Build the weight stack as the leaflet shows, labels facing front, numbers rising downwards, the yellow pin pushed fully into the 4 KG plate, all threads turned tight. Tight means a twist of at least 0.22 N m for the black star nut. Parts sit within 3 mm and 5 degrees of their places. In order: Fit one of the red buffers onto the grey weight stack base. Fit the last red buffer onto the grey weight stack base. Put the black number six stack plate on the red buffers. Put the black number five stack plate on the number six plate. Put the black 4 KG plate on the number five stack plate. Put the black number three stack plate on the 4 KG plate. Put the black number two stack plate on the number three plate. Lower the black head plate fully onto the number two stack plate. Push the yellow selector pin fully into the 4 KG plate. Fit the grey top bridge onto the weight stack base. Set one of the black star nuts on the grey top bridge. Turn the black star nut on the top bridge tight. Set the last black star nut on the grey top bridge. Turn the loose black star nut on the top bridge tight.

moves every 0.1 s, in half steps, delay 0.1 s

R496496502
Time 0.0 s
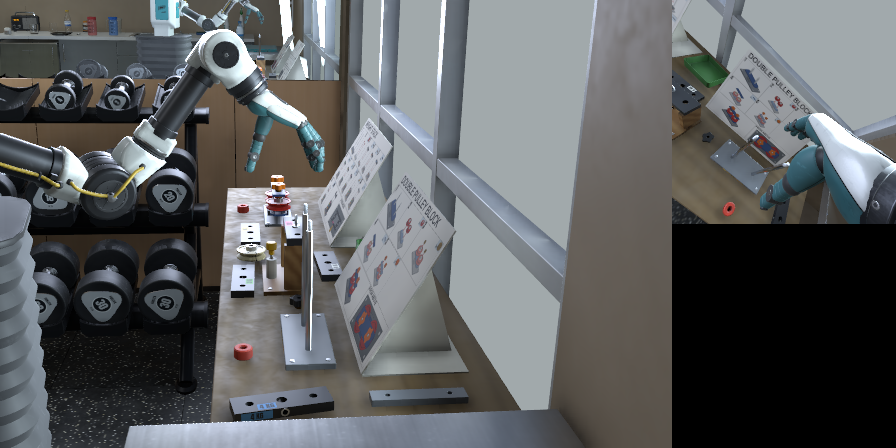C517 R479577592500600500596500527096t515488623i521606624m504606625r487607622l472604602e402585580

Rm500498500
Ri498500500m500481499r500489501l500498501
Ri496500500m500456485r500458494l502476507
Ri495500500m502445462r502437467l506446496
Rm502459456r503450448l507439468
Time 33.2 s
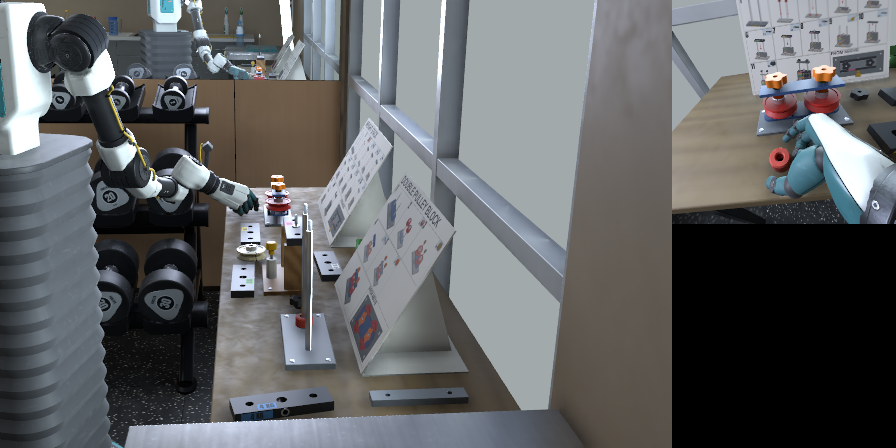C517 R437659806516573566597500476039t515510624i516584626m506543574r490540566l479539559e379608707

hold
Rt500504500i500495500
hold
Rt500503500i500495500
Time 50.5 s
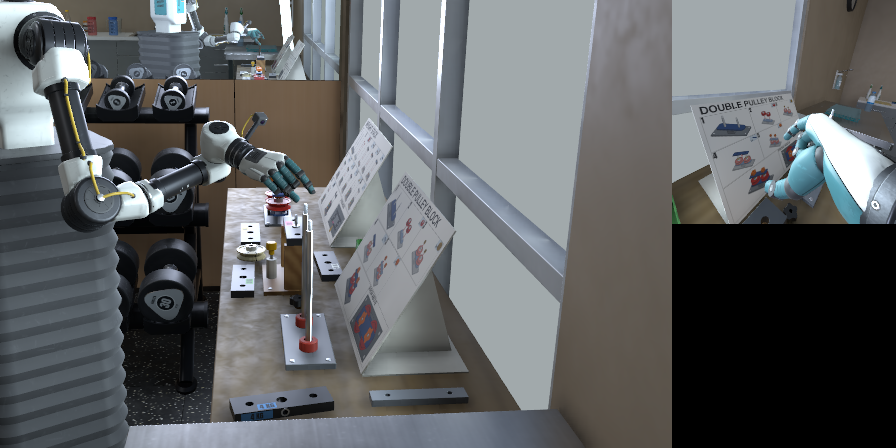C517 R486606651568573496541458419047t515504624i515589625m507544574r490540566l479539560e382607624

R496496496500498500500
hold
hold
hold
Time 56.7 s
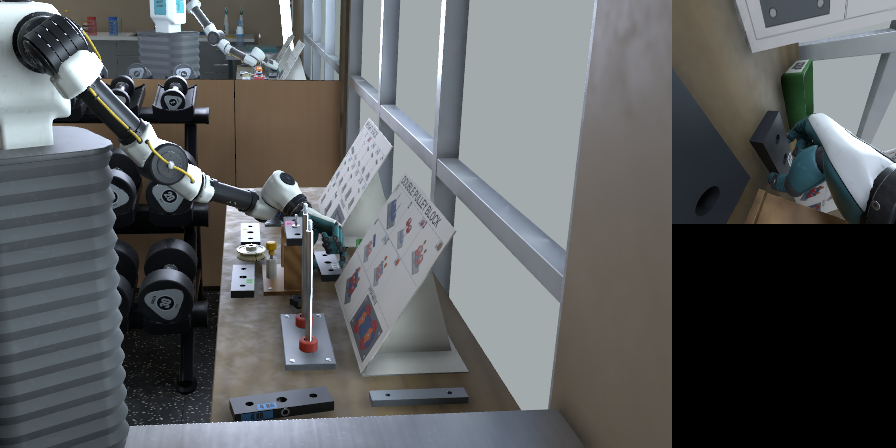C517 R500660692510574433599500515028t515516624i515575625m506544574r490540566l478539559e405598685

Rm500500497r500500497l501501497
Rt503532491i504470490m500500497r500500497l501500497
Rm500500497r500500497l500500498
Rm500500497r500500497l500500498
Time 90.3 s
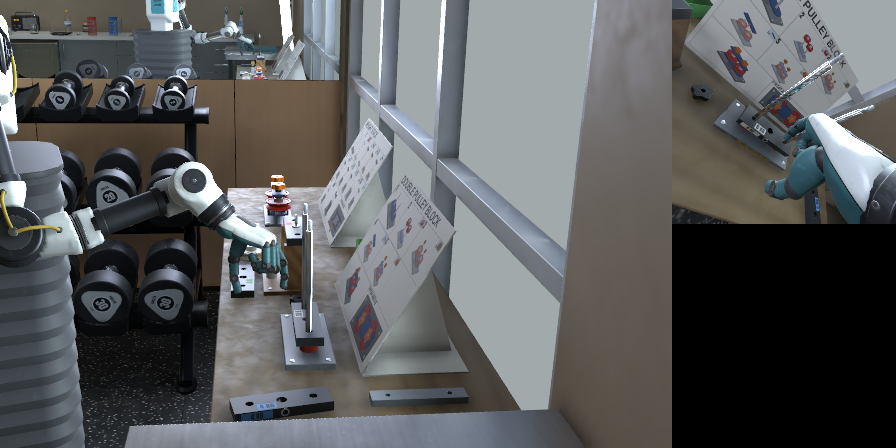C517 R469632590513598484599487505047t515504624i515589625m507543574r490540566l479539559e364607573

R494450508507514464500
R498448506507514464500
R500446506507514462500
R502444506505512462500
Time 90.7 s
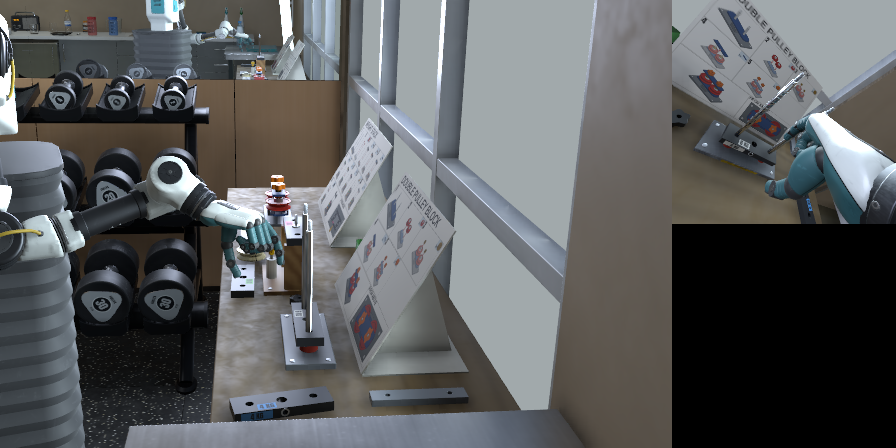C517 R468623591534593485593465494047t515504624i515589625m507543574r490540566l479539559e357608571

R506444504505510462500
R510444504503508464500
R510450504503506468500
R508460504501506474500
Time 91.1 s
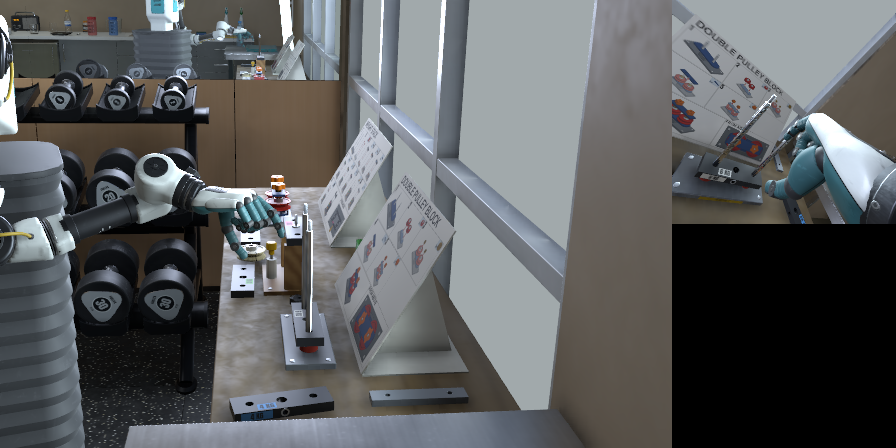C517 R470612591555582485581443486047t515504624i515589625m507543574r490540566l479539559e353609571

R504478504
R502490502
hold
hold
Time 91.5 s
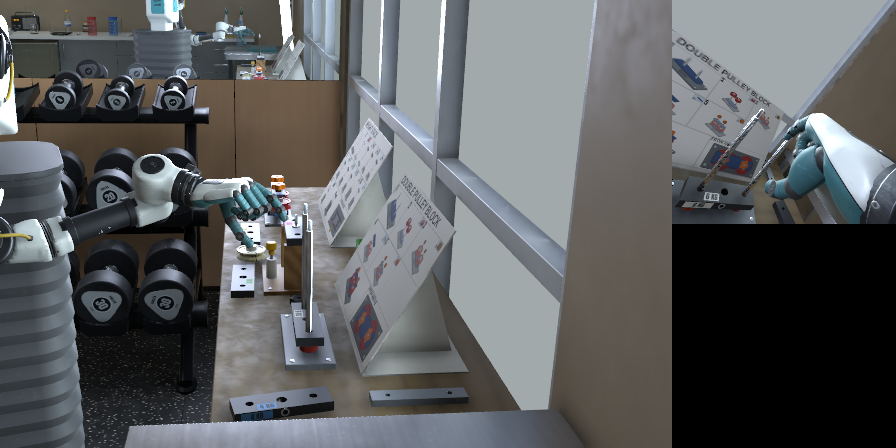C517 R471607592563576484574435484047t515504624i515589625m507543574r490540566l479539559e352609572

hold
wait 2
R502498504
hold
hold
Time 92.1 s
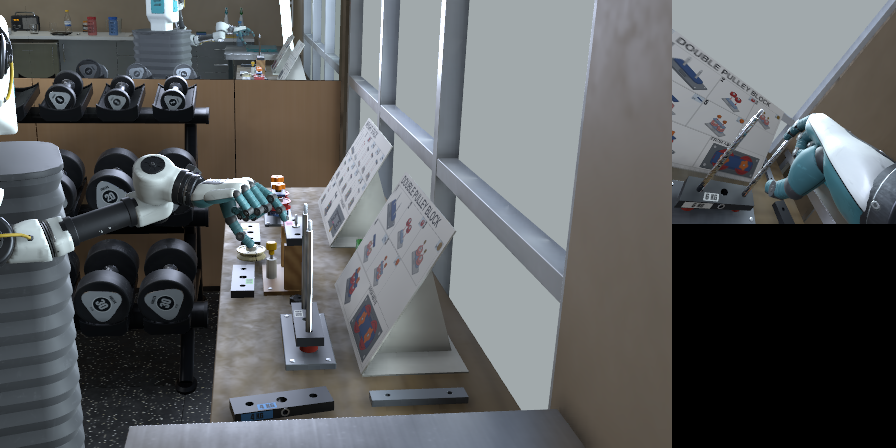C517 R471607592563576484574435484047t515504624i515589625m507543574r490540566l479539559e352609572

hold
B500500501
B501501508
B503504521
B504507536
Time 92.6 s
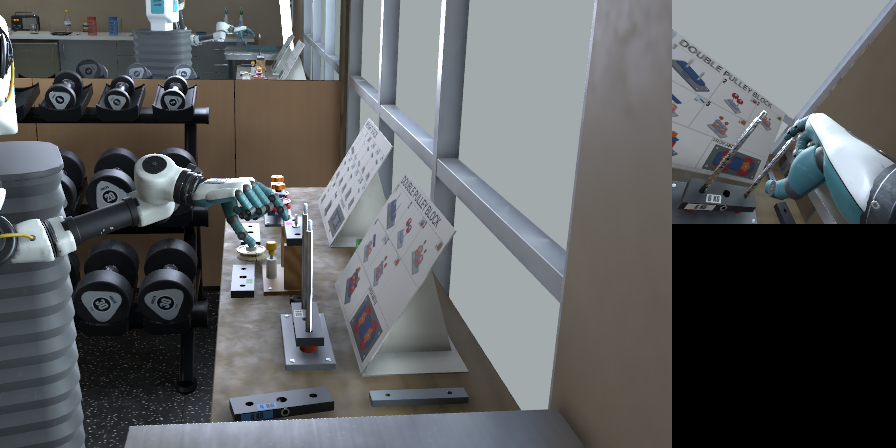C517 R472607594564576485574435485047t515504624i515589625m507543574r490540566l479539559e353609573

B506510550
B507512562
B508513571
B508514575
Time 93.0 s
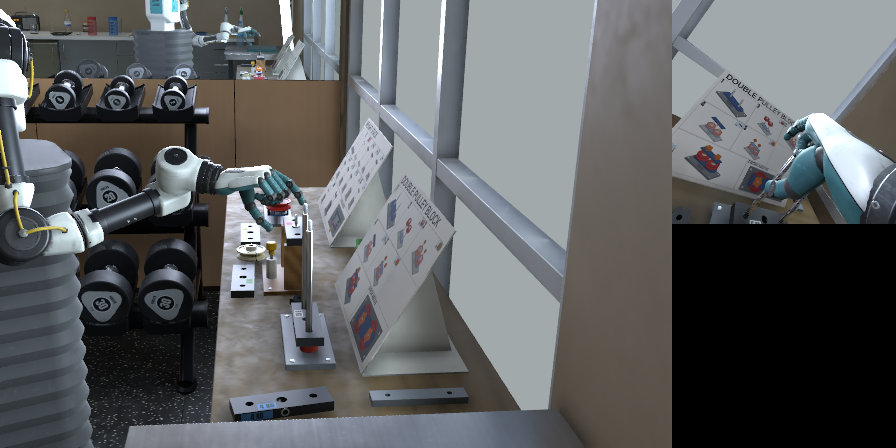C517 R479607622565576495576435496047t515504624i515589625m507543574r490540566l479539559e363609582

B509514576
B509514575
B508513569
B507511559
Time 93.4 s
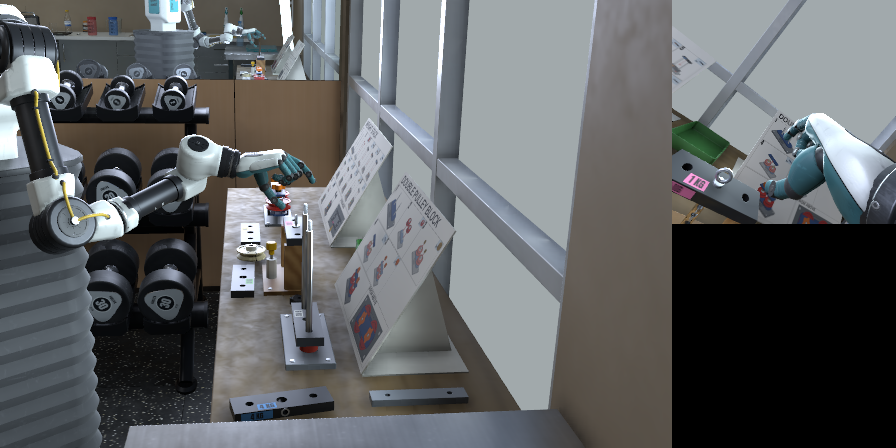C517 R482607663565576508575435512047t515504624i515589625m507543574r490540566l479539559e377609598

B506509547
B504506532
B502503517
hold
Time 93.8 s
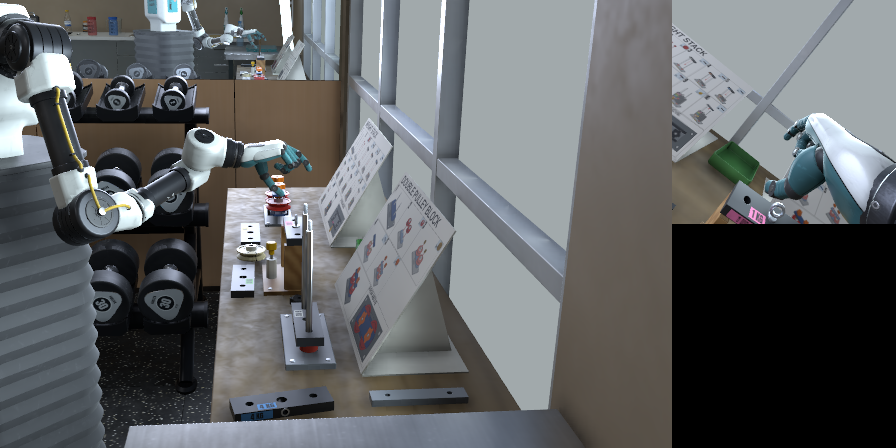C517 R479607686563576516573435521047t515504624i515589625m507543574r490540566l479539559e384609611

hold
hold
hold
hold
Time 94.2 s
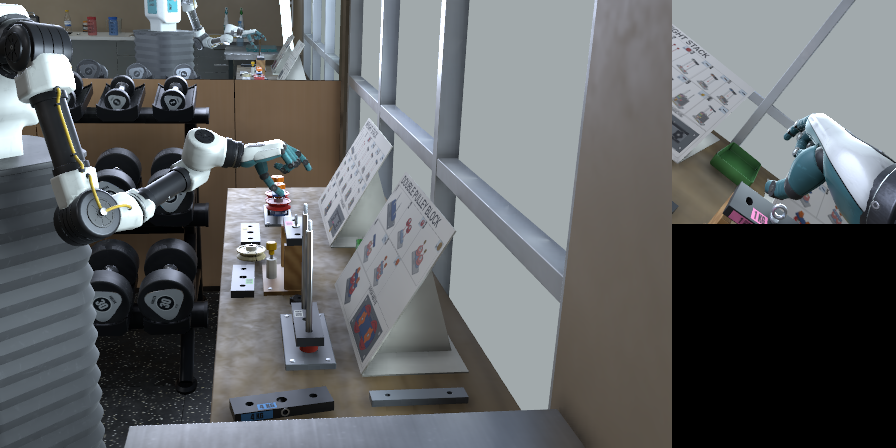C517 R479607686563576517573435521047t515504624i515589625m507543574r490540566l479539559e384609611

hold
hold
hold
R500506512498506506500
R499516528494514512500
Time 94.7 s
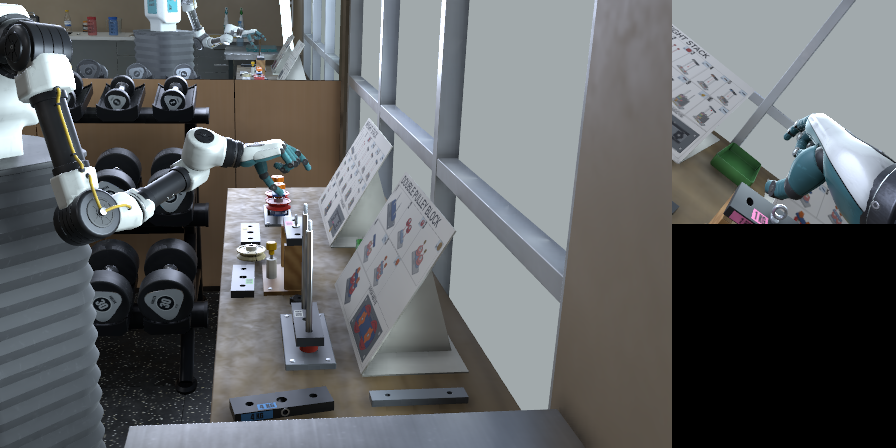C517 R479607686563576517573435521047t515504624i515589625m507543574r490540566l479539559e384609611

R503526554490520522500
R505532576487520528500
R508538594489516534500
R510542602489514536500
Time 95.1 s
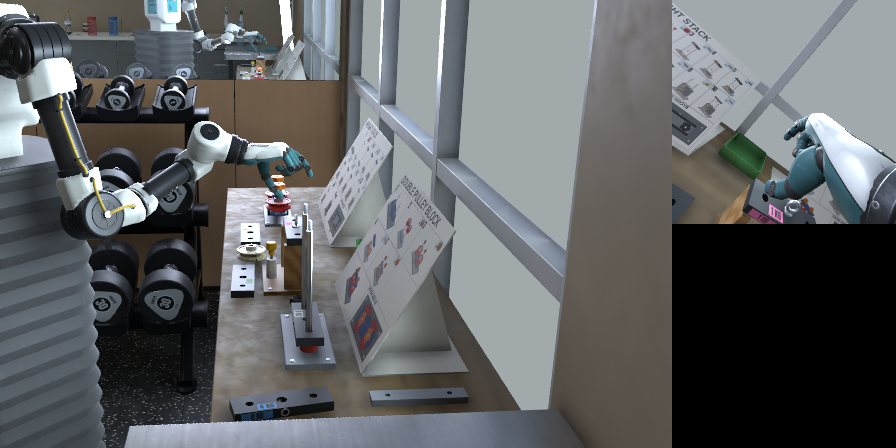C517 R479612694555584506582445516047t515504624i515589625m507543574r490540566l479539559e381614633

R510546604489512538500
R506552602489510538500
R500558596487508540500
R494564586487506538500
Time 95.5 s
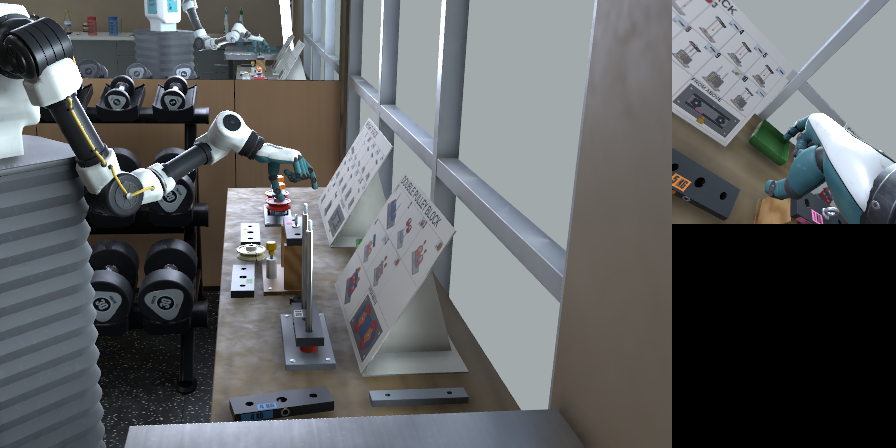C517 R481622713533594496594468512047t515504624i515589625m507543574r490540566l479539559e385608661

R489570570487506536500
R483576554487506532500
R483570532490506524500
R486560516494504516500
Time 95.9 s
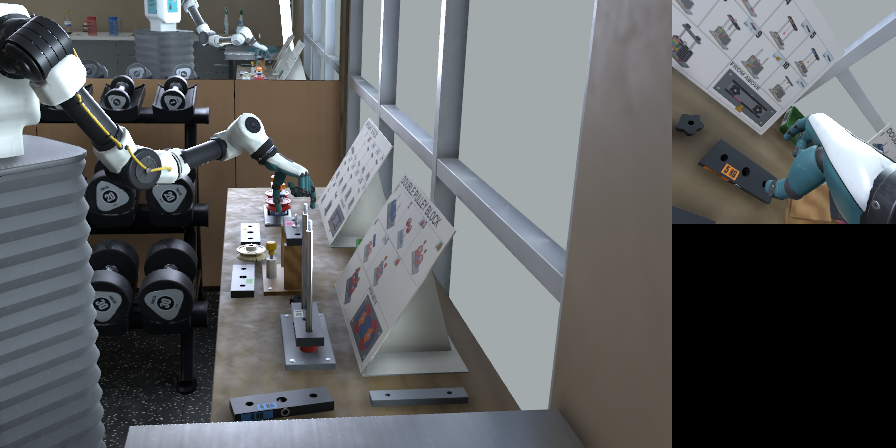C517 R478636727509599486599493509047t515504624i515589625m507543574r490540566l479539559e391598677

R492536504
hold
R498496500500500500500
hold
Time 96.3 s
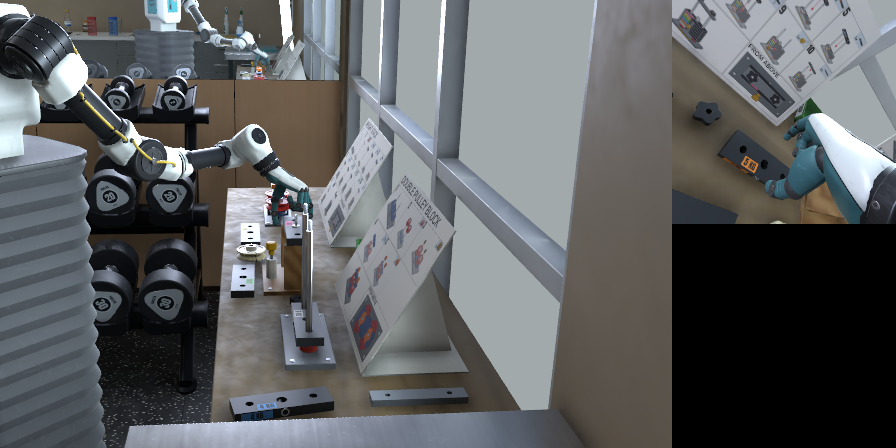C517 R477645729501599483600500508047t515504624i515589625m507543574r490540566l479539559e393595680

hold
hold
hold
R496520496500500498500
R494544492
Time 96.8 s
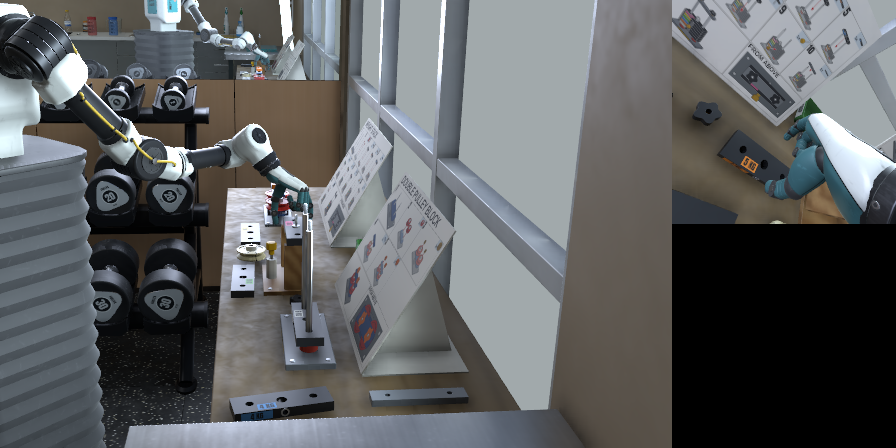C517 R477645729501598483600500508047t515504624i515589625m507543574r490540566l479539559e393595680

R494564488
R498558490
R498550490
R498538494
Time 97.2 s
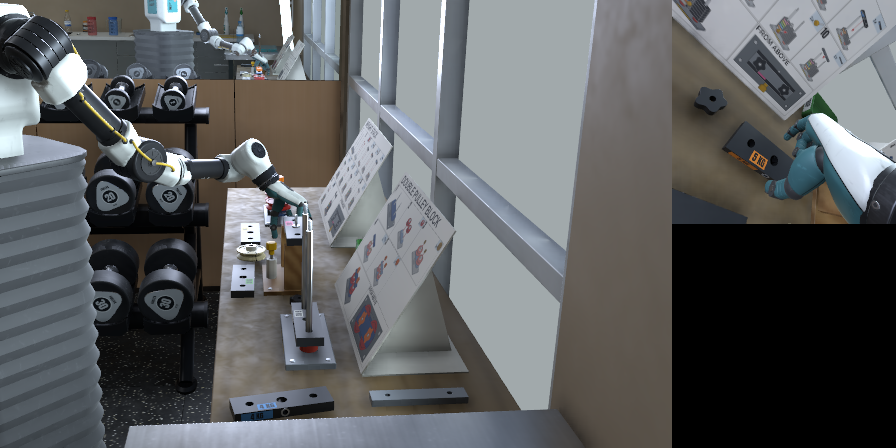C517 R476655728501598482600500508047t515504624i515589625m507543574r490540566l479539559e393595679

R498522496
hold
hold
Rt501505500i501495500
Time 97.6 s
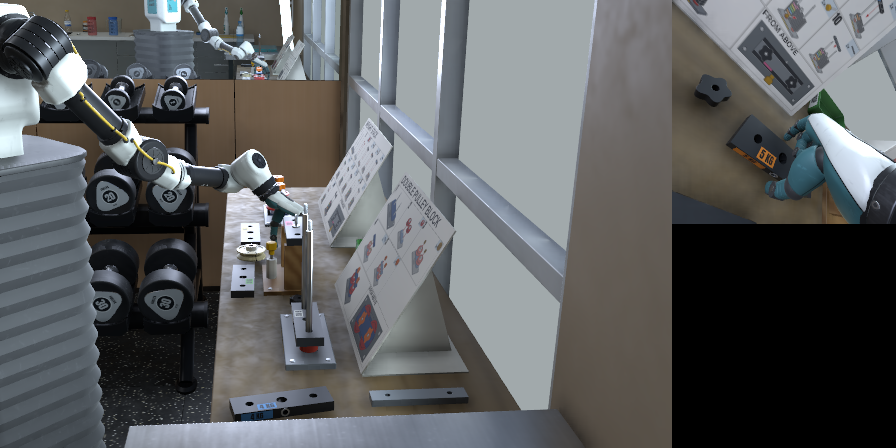C517 R477660727502598483600499508047t514504624i515589625m507543574r490540566l479539559e394595679

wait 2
Rt501506500i500494500
hold
Rt501506500i500494500
Ri500495500
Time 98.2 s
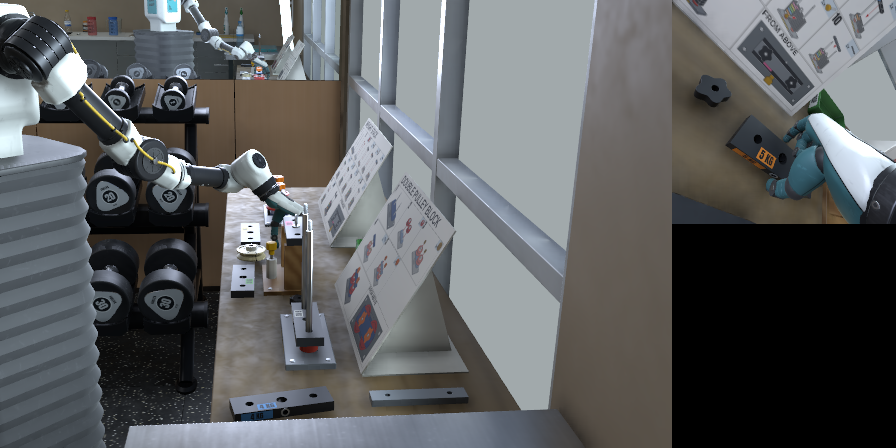C517 R477660727502599483600499508041t514507624i515584625m507543574r490540566l479539559e394595679

Rt501505500i501495500
Rt501505500i501495500
Rt501506500i501495500
hold
Rt501500500i500495500
Rt501505500i501495500
Rt502518499i502483498m500500498r500500498l500500498
Rt503530495i504472494m500500497r500500497
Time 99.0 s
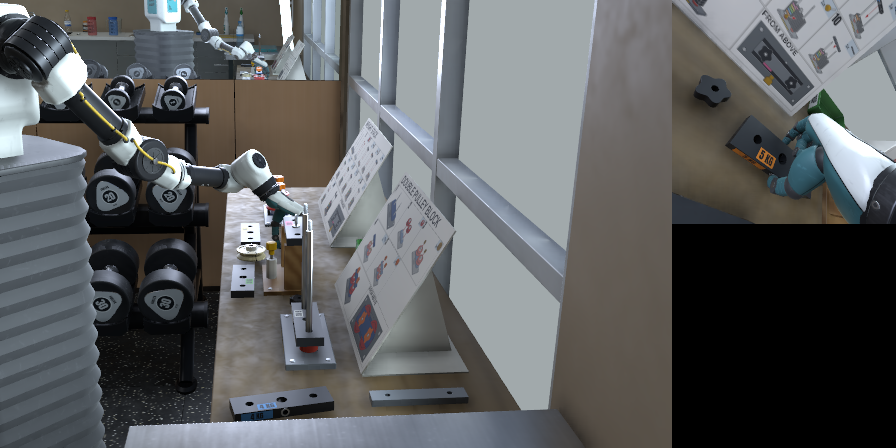C517 R477660727502599483600499508034t514511624i515578625m507543574r490540566l479539559e394595679

Rt503533493i503472492m500500497l500500497
Rt503534492i503472491m500500497r500500497
Ri503472491m500500497r500500497l501501498
Rm500500497l501501498
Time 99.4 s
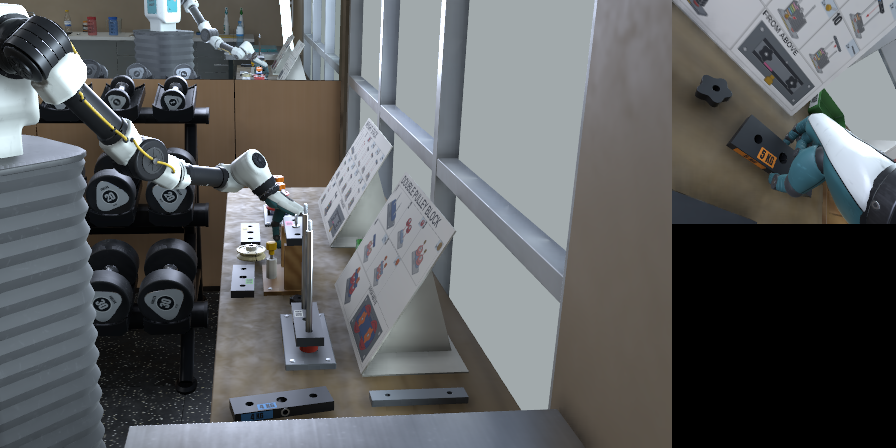C517 R476660727501599483600500508027t514516624i515572625m507544570r490540562l479540556e394595679

Rt504533491m500500497r500500497l501501498
hold
Rm500500497r500501497l500500498
R496496496
R496482496m500500497r500501498l500500498
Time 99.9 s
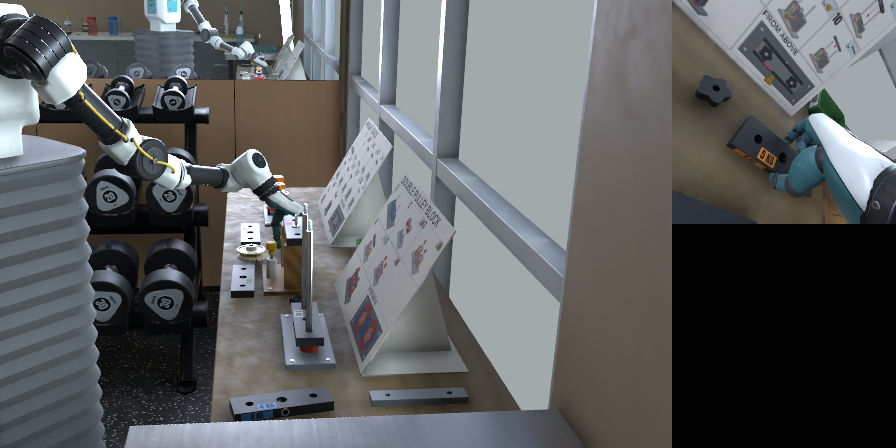C517 R476660727501599483600500508027t514516624i515572625m507544565r490541558l479541553e394595679

R498462498
R498438500
R496408500t501532492m500501499r499501499l500501499
R486390492500498502500
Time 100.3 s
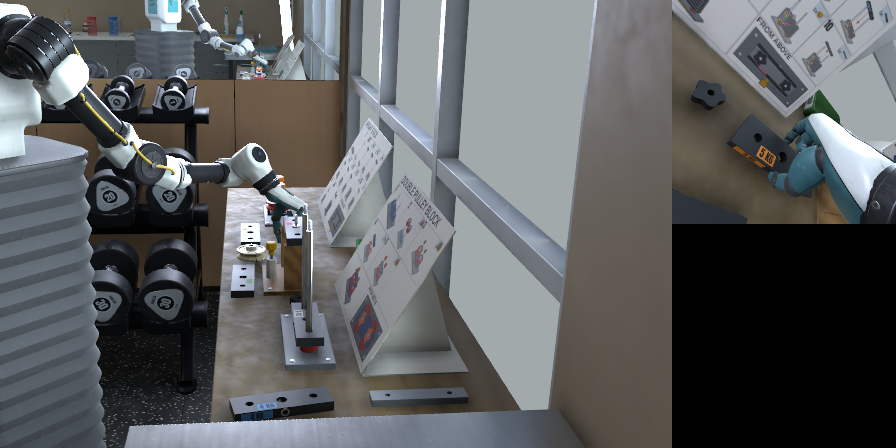C517 R477654726501598483600500508026t516517624i515572625m507544563r490541557l479541552e393597678

R476372484498494504500
R465368473496490506500
R457374465496488506500
R451382457498486506500
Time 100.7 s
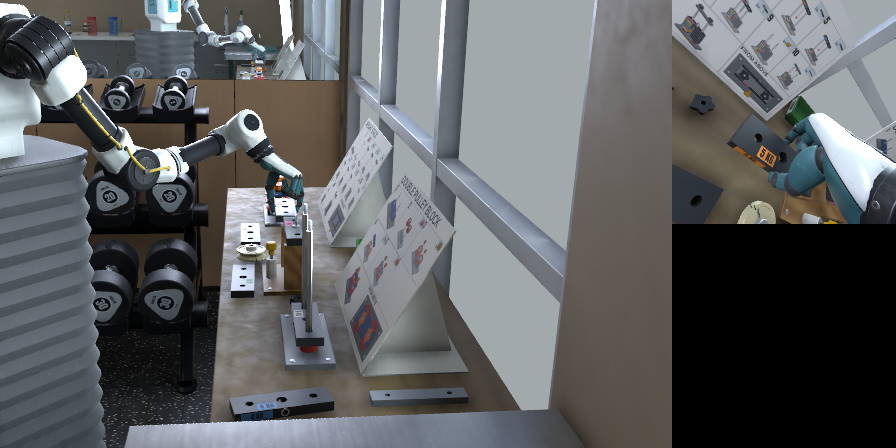C517 R472632723500598481599503512027t515517624i515572625m507545562r490542556l478542551e390600676

R449384455498484504500
R449382453500482502500
R449382455500480498500
R451384455502480496500
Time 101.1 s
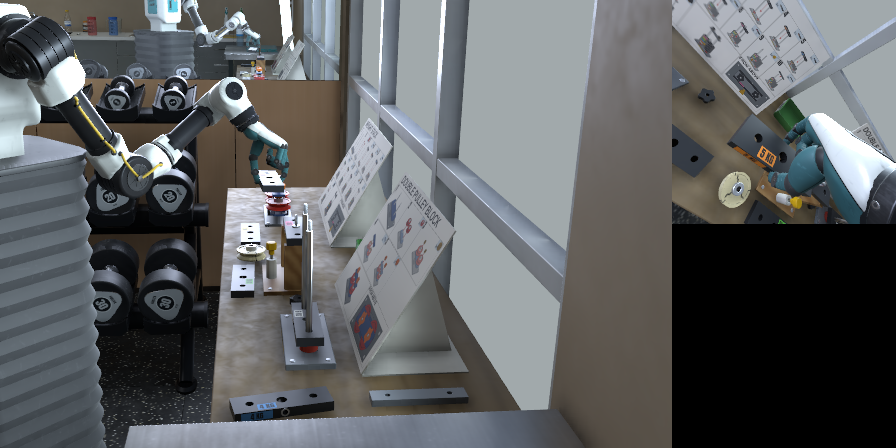C517 R463612714500598481597504522027t515517624i515572625m507545562r490542556l478542551e386603673

R457392459502480494500
R465408467504484494500
R476436478502488496500
hold
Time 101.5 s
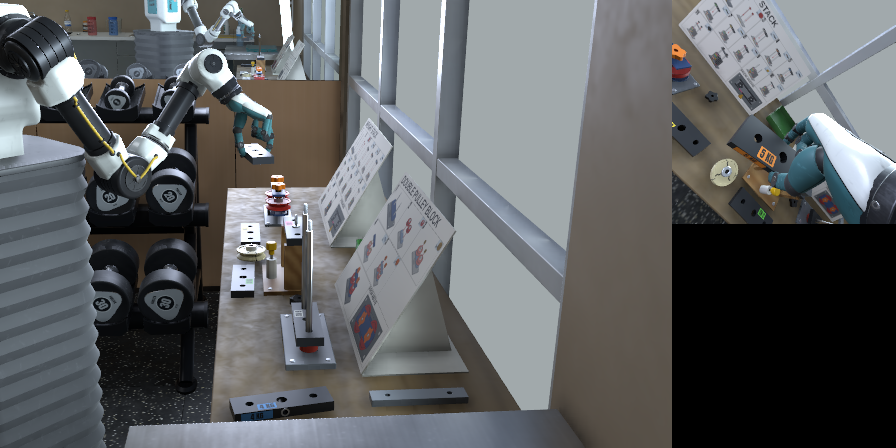C517 R455595706506599484594500534027t515517624i515572625m507545562r490542556l478542551e386603673

R496484498
hold
Rt501531491i504471490r500501499
hold
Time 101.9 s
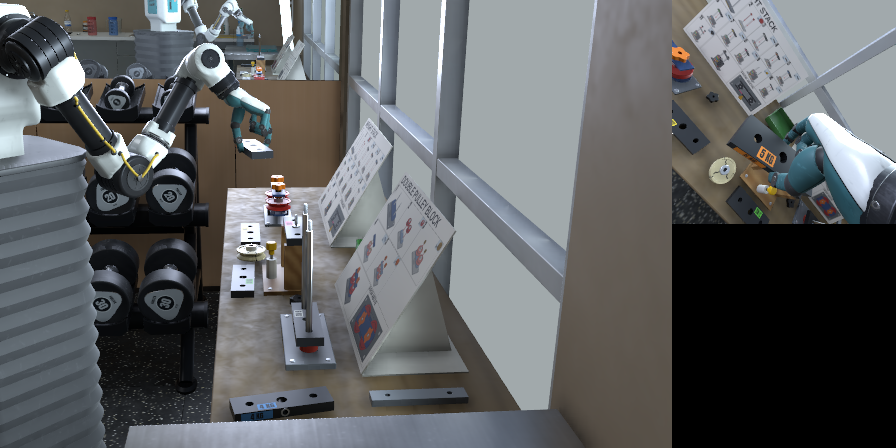C517 R455593706506598484593500536027t515517624i516572625m507545562r490542556l478542551e386602673

R494490500
B499498499
B495494497
B489488494
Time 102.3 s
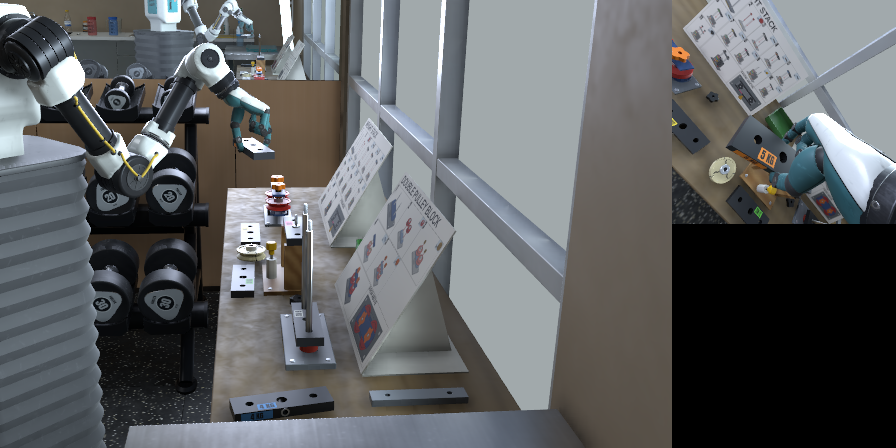C517 R455593705506598484594500535026t514517624i517573625m507545562r490543556l478542551e386602673

B483481490
B478475487
B474470485
B471467483
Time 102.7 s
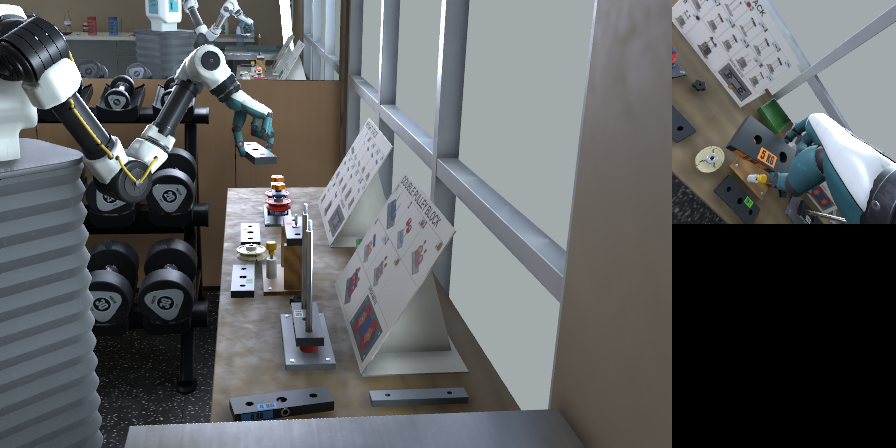C517 R458593690506598483595500532026t514517624i517573625m507545562r490543556l478542551e388603662

B470466482
B470465482
Rt504531491 B471466483
B473469484
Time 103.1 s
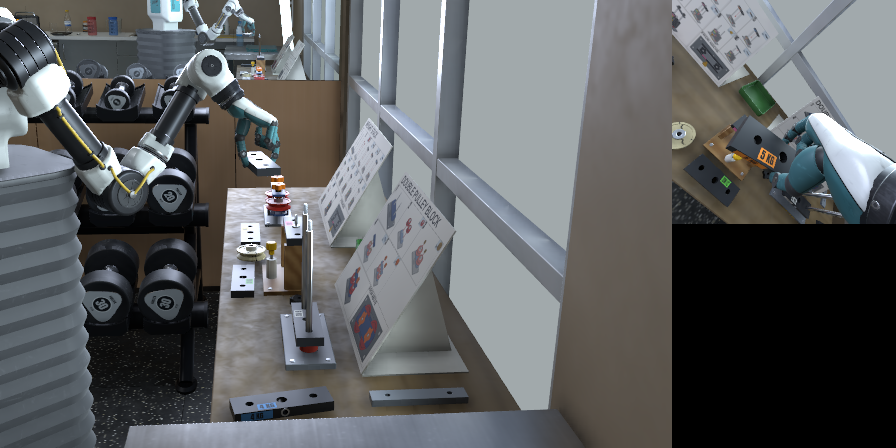C517 R462593664505598483596500528026t514517624i517573625m507545562r490543556l478542551e391603640

B477474486
B481479489
B487485492
B493491496
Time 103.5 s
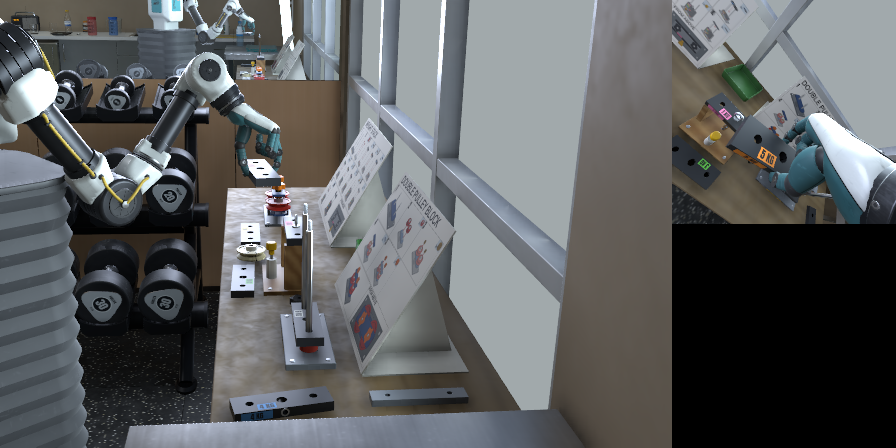C517 R464593645504599483597500524026t514517624i517573625m507545562r490543556l478542551e392602624

B497495498
B496494497
B492487494
B487480491
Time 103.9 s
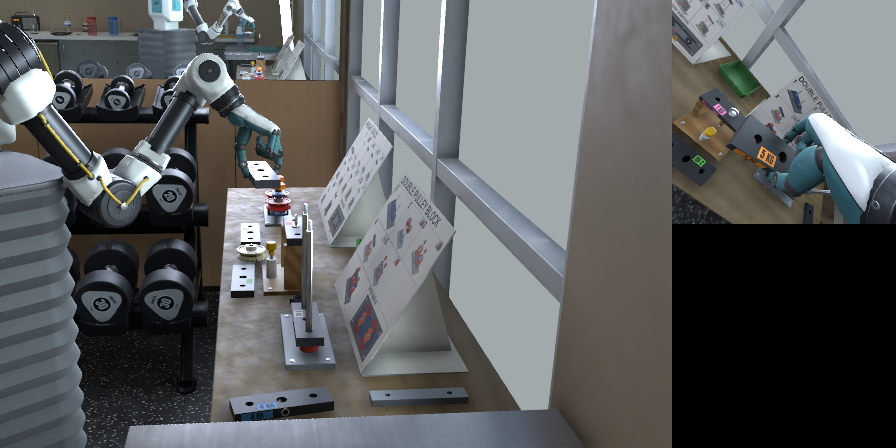C517 R465593643504598483597500523026t515517624i517573625m507545562r490543556l478542551e393602619

R498490484 B482473488
B479468485
B476464484
B475463483
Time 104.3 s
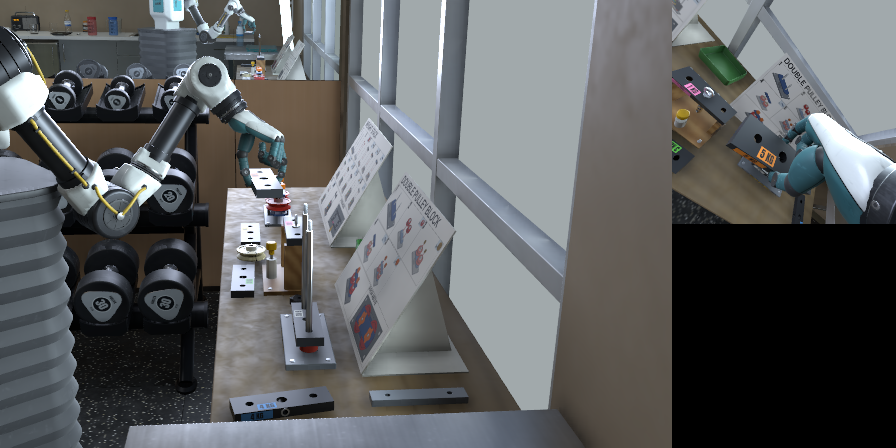C517 R469593622504598483598500520026t515517624i517573625m507545562r490543556l478542551e395603604

B475463483
Rt504531491 B476463483
B478465484
B480470486
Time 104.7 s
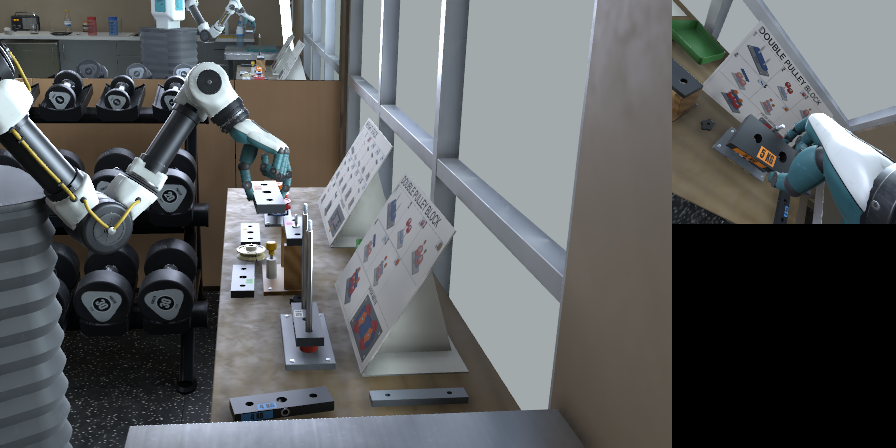C517 R472593598503598483599500515026t516517624i517573625m507545562r490543556l478542551e398602583

B483475488
B487481491
B493488494
Rt501531491
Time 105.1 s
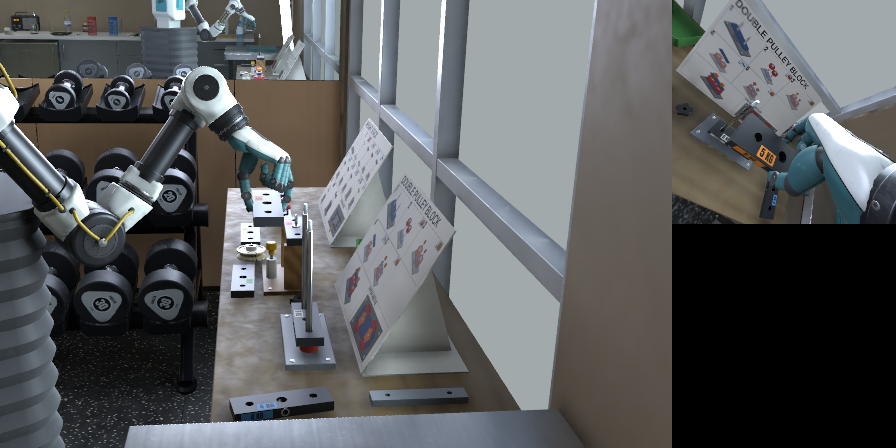C517 R473593581502599483599500512026t517517624i517573625m507545562r490543556l478542551e398602569

hold
hold
hold
hold
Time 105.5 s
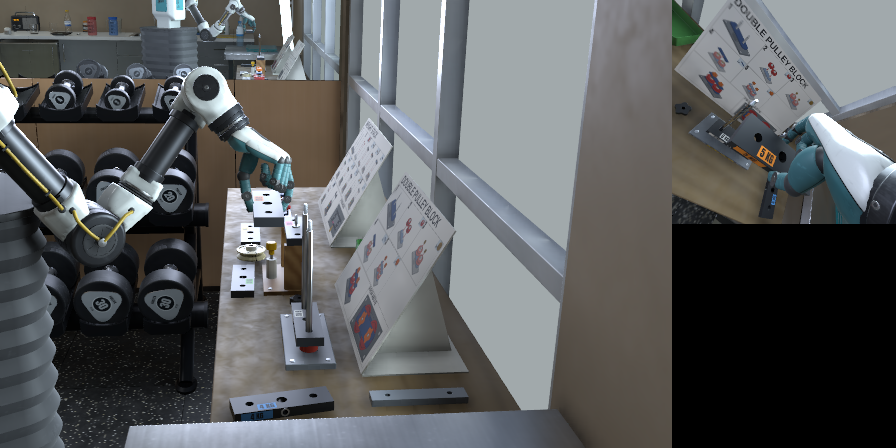C517 R473593582502598483599500512026t516517624i517573625m507545562r490543556l478542551e399602567

hold
hold
hold
hold
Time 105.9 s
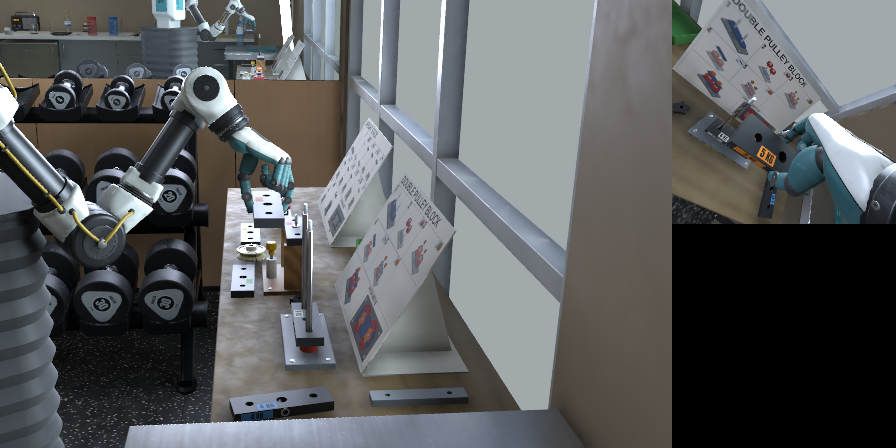C517 R474593581502598483599500511026t516517624i517573625m507545562r490543556l478542551e399603566

hold
hold
hold
hold
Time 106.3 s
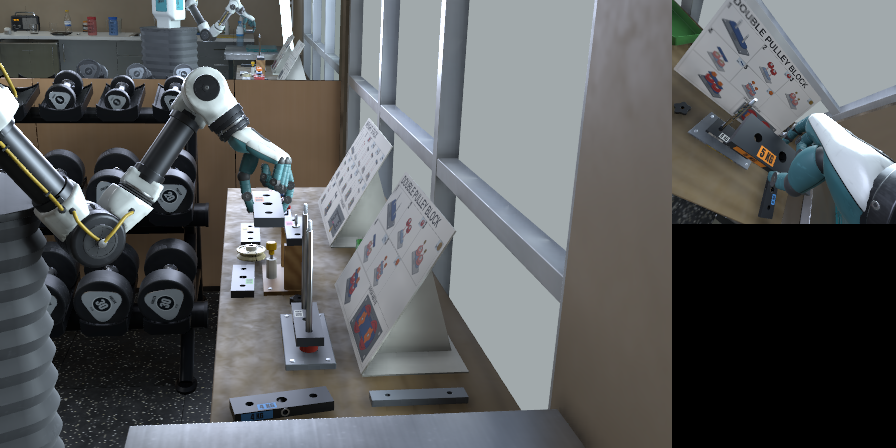C517 R474593581502598483599500512026t516517624i517573625m507545562r490543556l478542551e399602567

hold
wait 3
R494490502
hold
R494490500
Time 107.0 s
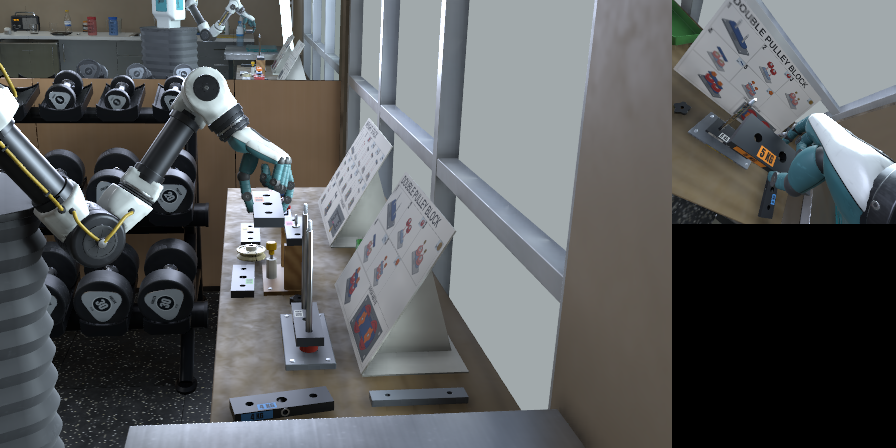C517 R473593581502598483599500512026t516517624i517573625m507545562r490543556l478542551e399602567

hold
hold
hold
R518488514
R539486527
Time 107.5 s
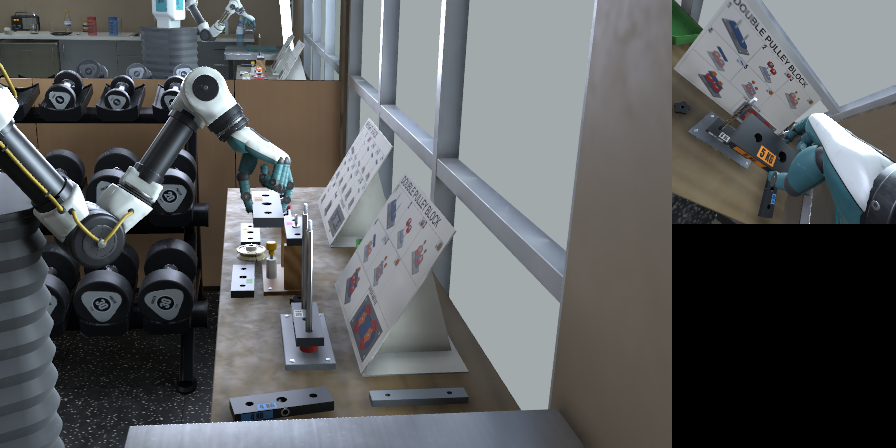C517 R473593581502598483599500512026t516517624i517573625m507545562r490543556l478542551e399603567

R559484537
R561484537498502498500
R555484533
R543488529
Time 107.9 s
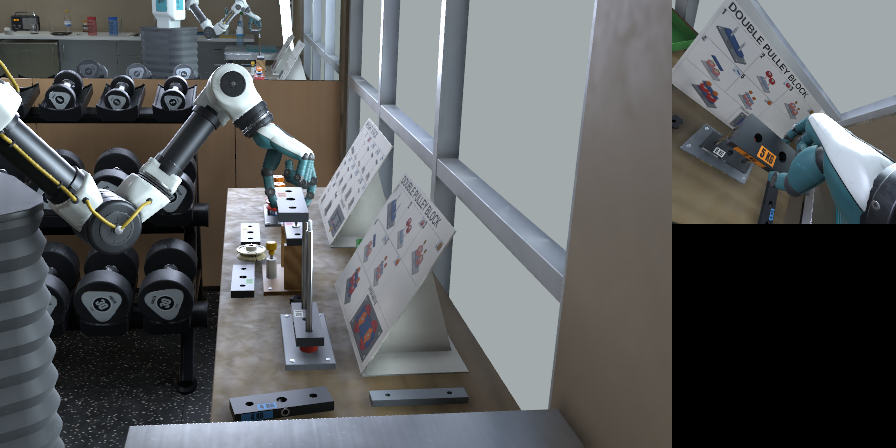C517 R485592588502598482599500511026t516517624i517573625m507545562r490543556l478542551e405598569

R530498521
R518508512
R506516506
R500518502
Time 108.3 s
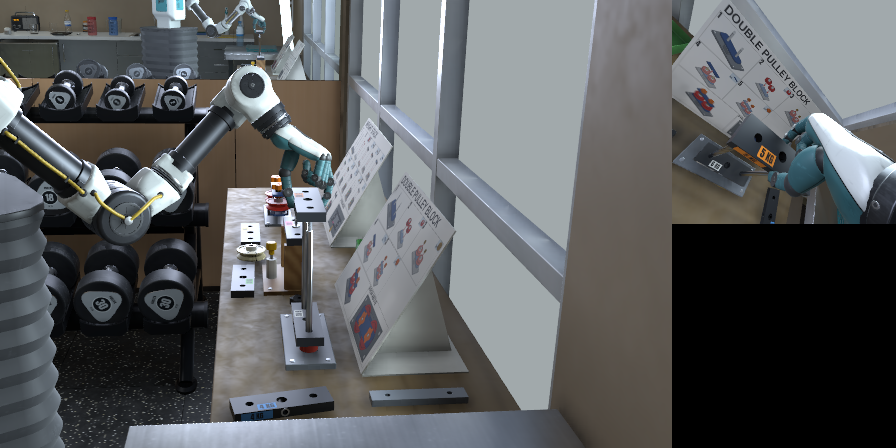C517 R491594591502598482599500511026t516517624i517573625m507545562r490543556l478542551e409594571

R496518502
R496514502
R494506502
hold
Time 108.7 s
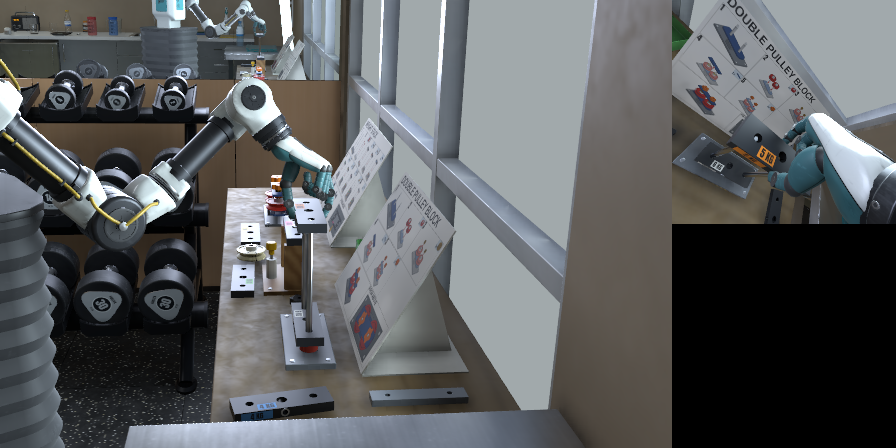C517 R491599591502598482599499511026t516517624i517573625m507545562r490543556l478542551e407596569

hold
hold
hold
hold
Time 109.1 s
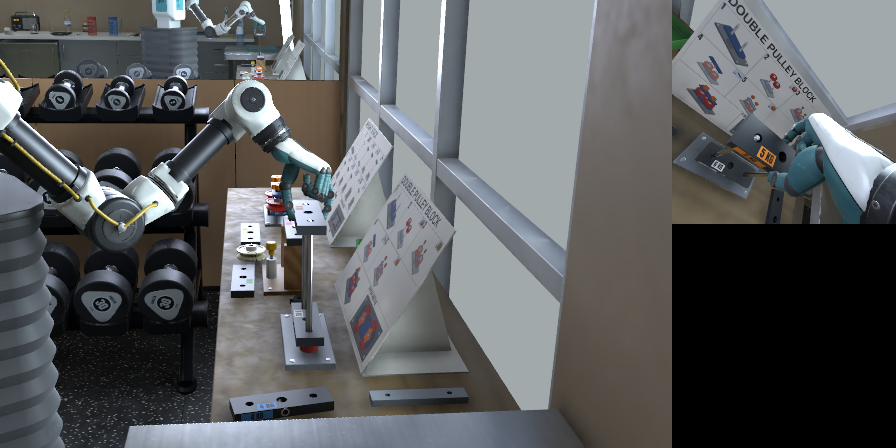C517 R491599591503598482599499511026t516517624i517573625m507545562r490543556l478542551e407597569

R498494500
R498500500
R498504500
R496504500
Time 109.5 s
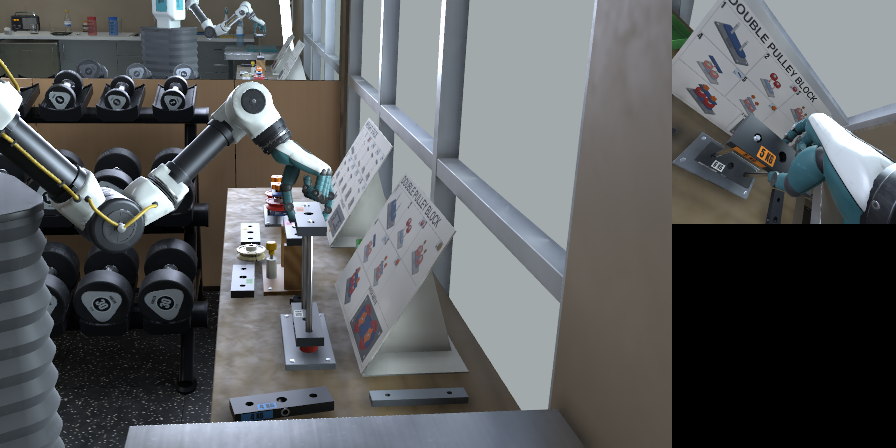C517 R491600591503598482599499511026t516517624i517572625m507545562r490543556l478542551e406597569

hold
hold
hold
R496514500
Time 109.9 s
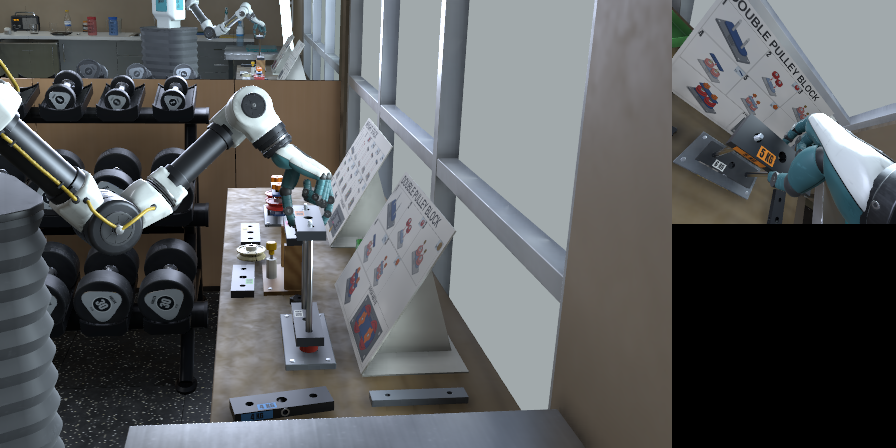C517 R491602591502598482599499511026t516517624i517572625m507545562r490543556l478542551e406598568

R498540500502500500500t500531492
R498566500
R498574500
R496580500
